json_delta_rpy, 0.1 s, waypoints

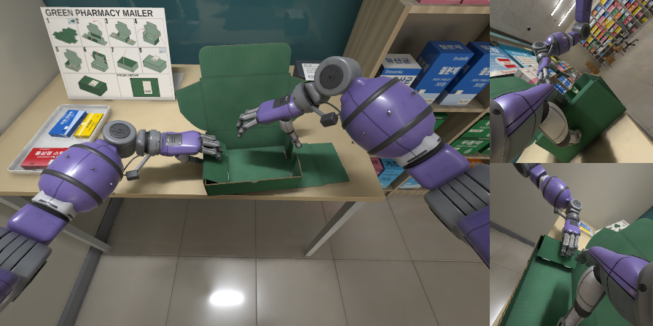R 520 -62 124, 1 4 -100, 23 97 4, 96, tips 16 -31 113, 21 121 114, 4 124 114, -12 123 110. L 513 102 54, 23 -48 -85, -2 87 -49, 38, tips 16 -26 123, 20 -78 125, 4 -78 126, -13 -72 122. Base. Head 0 54. Camera 142 0 545, 59 0 -81, 0 -100 0

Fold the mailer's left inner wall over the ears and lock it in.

{"right": {"position": {"x": -2.0, "y": -8.0, "z": 0.0}, "rotation": {"roll": 4.1, "pitch": 5.4, "yaw": -9.8}, "thumb": {"thumb_x": -1.9, "thumb_y": -5.3, "thumb_z": -5.6}, "index": {"index_x": 0.0, "index_y": 9.1, "index_z": -7.9}, "middle": {"middle_x": 0.0, "middle_y": 6.4, "middle_z": -5.4}, "ring": {"ring_x": 0.0, "ring_y": 7.0, "ring_z": -6.0}}, "left": {"position": {"x": 0.5, "y": 0.5, "z": 0.0}, "grip": 0.24, "thumb": {"thumb_x": -0.5, "thumb_y": -6.4, "thumb_z": -1.5}, "index": {"index_x": 0.0, "index_y": 6.0, "index_z": -1.0}, "middle": {"middle_x": 0.6, "middle_y": -0.3, "middle_z": 0.0}, "ring": {"ring_x": 0.0, "ring_y": 1.8, "ring_z": -0.4}}, "base": {"forward": 0.0, "left": -0.7, "turn_left": 0.0}, "head": {"pan": 0.1, "tilt": 0.0}}
